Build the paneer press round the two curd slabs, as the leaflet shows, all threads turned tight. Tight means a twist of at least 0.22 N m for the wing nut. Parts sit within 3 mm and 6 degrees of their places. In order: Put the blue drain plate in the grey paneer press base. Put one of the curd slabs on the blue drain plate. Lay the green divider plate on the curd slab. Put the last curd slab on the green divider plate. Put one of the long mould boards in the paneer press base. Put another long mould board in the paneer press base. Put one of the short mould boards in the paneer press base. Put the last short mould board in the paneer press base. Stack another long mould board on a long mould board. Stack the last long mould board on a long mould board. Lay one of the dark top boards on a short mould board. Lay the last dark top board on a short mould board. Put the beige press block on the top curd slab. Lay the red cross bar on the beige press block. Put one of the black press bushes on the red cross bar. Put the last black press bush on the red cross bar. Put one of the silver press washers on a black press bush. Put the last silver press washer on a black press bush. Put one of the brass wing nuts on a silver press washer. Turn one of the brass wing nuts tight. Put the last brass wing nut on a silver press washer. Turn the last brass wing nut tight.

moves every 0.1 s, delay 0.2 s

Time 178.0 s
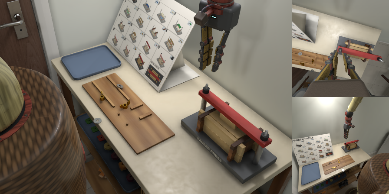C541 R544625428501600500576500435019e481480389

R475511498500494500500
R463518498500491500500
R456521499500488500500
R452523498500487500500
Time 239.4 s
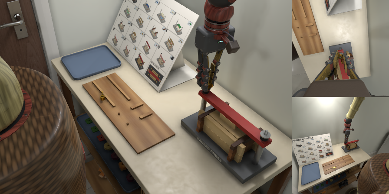C541 R544642429500600501599500511016e488489394

R499498496500558500500
R499498496500559501500
R498498496500559501500
R498498496500559501500
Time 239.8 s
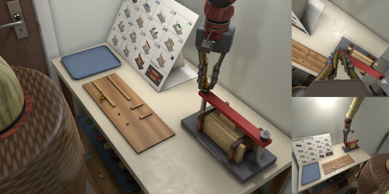C541 R544642429500600500575500434016e488489394

R497498496500559500500
R497498497500559500500
R497498497501559500500
R497498497501558501500
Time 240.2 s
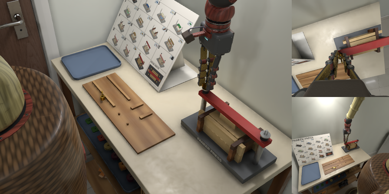C541 R544642428501600500512500401016e488489394

R496498498501558501500
R496498498500559501500
R496498499500559501500
R497499499500559500500
